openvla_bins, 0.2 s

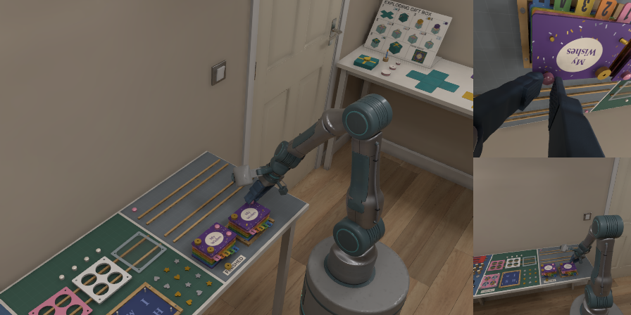R 47 151 1870, -51 65 56, -67 11 -74, 15. Base. Camera 2148, 4 -79 -61

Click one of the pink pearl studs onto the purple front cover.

128 130 128 128 128 128 39 128 128 128
